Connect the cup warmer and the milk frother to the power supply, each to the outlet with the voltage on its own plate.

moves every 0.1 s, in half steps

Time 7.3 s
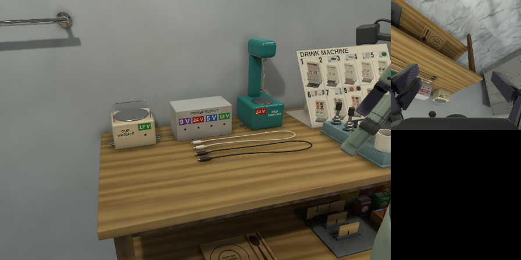C524 R560549353469590530439506421120e635553295

hold
B503498500
B512492500
B524484500
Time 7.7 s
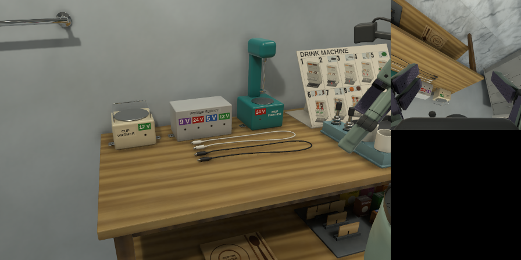C524 R560549354469590531439506421120e635553297

B534477500
B543472500
B548468500
B550467500
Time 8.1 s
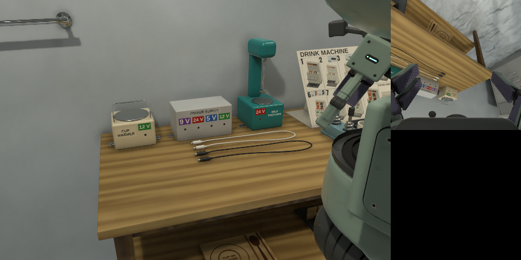C524 R560549376469590531439506421120e635553318

B550467500
B547469499
B541473499
B532479500
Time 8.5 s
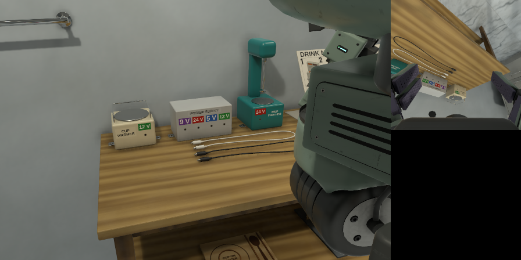C524 R560549401469590530439505421120e635553343

B520486500
B509494500
hold
hold
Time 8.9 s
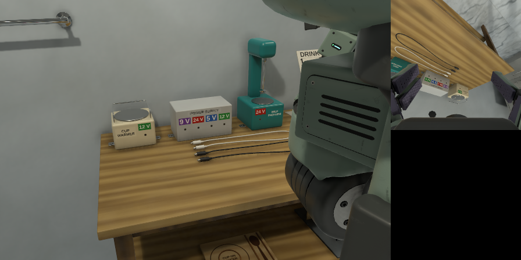C524 R560549407469590530439506421120e635553350

hold
hold
hold
hold
R496502506500504506460
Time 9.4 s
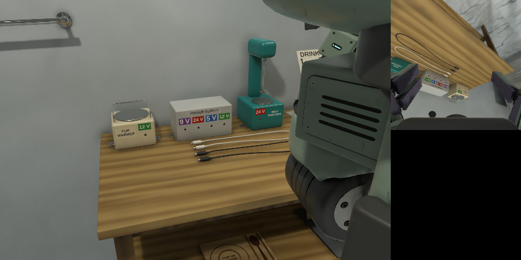C524 R560549407469590530439506421120e635553349

R490504512498508514460
R486506516496512522460
R482508520496514528460
R480510522496516530460
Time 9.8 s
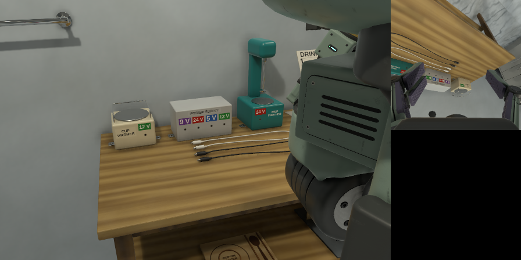C524 R557550410458585531433494426101e635559349

R480510524494516532460
R480510524494516534460
R478510524494514534460
R478510524492514532460
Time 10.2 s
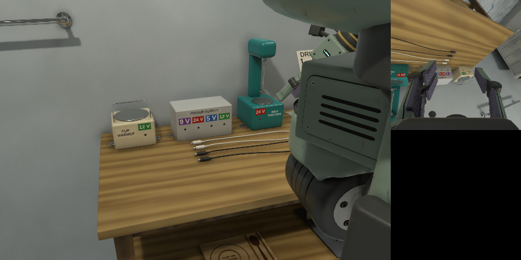C524 R554552415444576533428476434069e635569349

R478508524490514534465
R480508524490514534500
R480510524490512532500
R480510524488510532500
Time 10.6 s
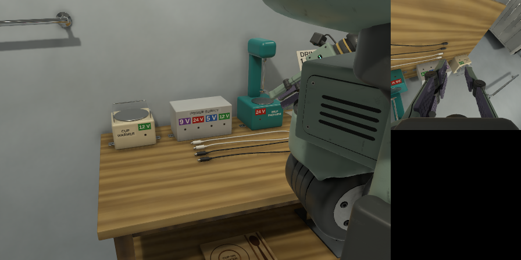C524 R548555421428561534432451446030e633580350

R480510524488510532500
R480508524486510534500
R480506524486510534500
R480506526486508532500
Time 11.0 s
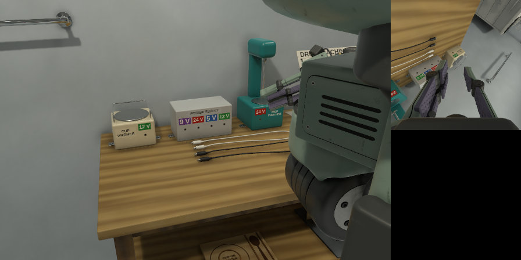C524 R544556426417545534444430457030e629592351

R480506526486506532500
R482504522486506530500
R482504520488506528500
R486502516490504522500
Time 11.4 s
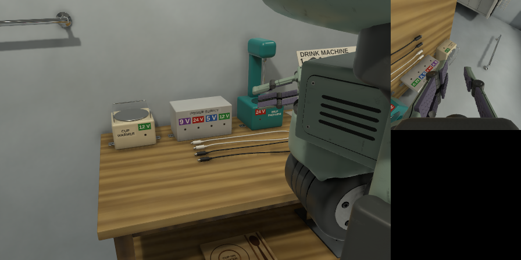C524 R539557432410529534460414467030e624602352

R490500512492502516500
R494498506496500510500
R498500502
hold
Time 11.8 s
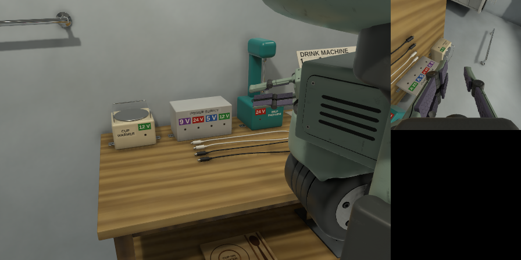C524 R538557433408522533467410470030e622605353

hold
hold
R496496498e506492498
R488486496502496504500e508488502
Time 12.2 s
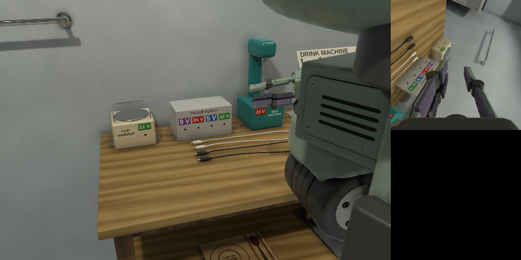C524 R537557433408522533467410470030e622604352

R476474494504490510500e506484510
R462462492506488516500e506480514
R454450490506486522500e508474518
R450436488504484526500e510468524
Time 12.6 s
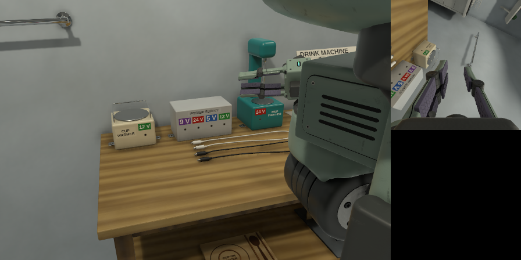C524 R529547431403508524483408464030e624600355

R446428491502484532500e510462530
R444422497500488536500e510458530
R446418507496492538500e510452534
R450420520490496540500e508446538
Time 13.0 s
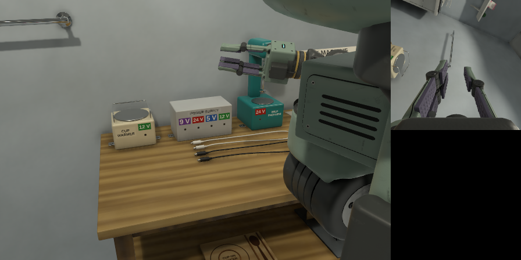C524 R517530431403484516510407465030e627589363

R454432538482504538500e504444540
R455448558476512534500e500440542
R455468576470520526500e496438544
R457496588464526516500e494436542
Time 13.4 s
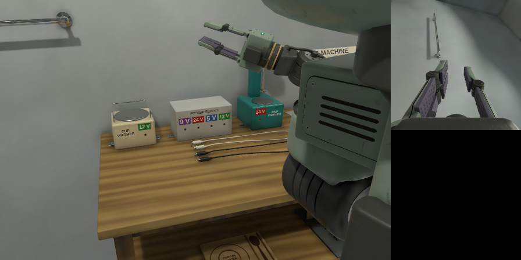C524 R508521443409468527527406479030e627576372

R459524596460530508500e488432544
R465554594458534496500
R469580588458536484500e484432536
R477598578458536478500e482436534
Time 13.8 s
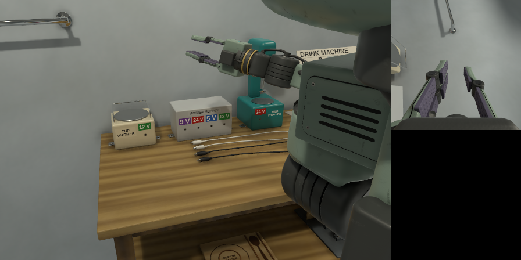C524 R499534465420486559521402505030e624561381

R485610562458534470500e482438530
R496612544462528466500e476438528
R504610528464524464500e478446524
R510598516468520466500e478448520
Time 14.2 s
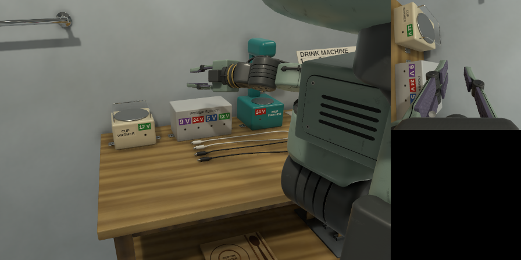C524 R499555473433518572503404527030e619550387

R514586504472516468500e480454516
R516570498478512472500e484464512
R512550496484508478500e488474510
R508532496490506486500
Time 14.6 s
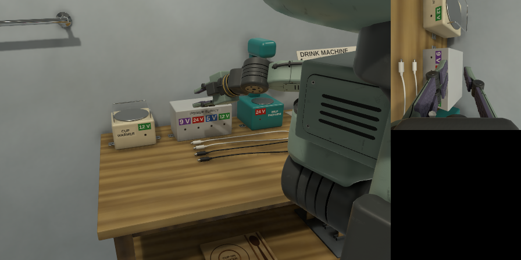C524 R502571473447544572486411544030e616543390

R504516498
R502504500498500498500
R500500500
hold
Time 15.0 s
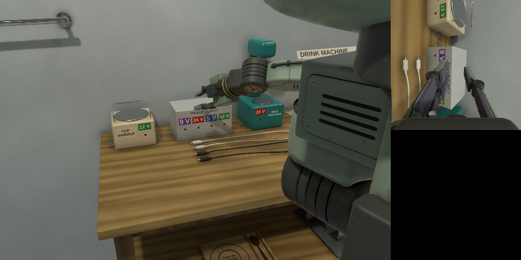C524 R502572473448546572485412545030e616541390

hold
hold
R498504508492502496500
R498510514484502492500
R496518518476504490500
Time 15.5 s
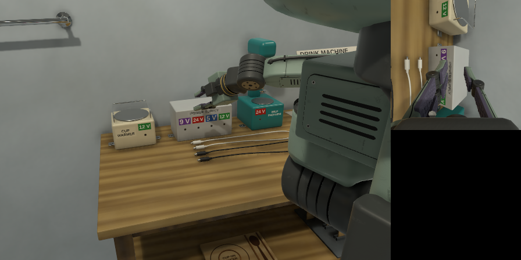C524 R502573474449550570483414549030e613537391

R496526520470506488500
R496530522468506484500e456482538
R496534520466506484500e456504544
R496536518466506484500
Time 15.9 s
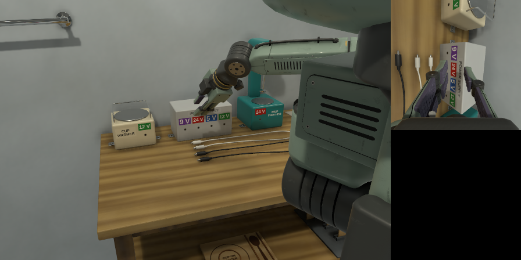C524 R501580479459571557477431569030e604532399

R496536516466508482500
R496536514466508482500
R498538514466510482500
R498538514466510480500
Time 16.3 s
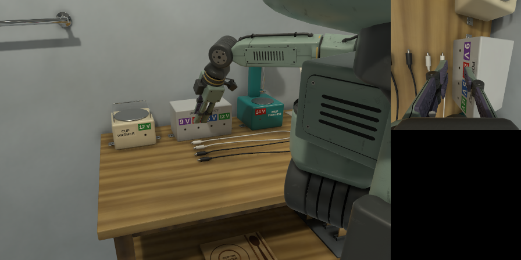C524 R500588482472588538474455586030e592532408

R496536512468510480500
R498536510470508482500e430506535
R500534508474508484500
R500528506482506486500
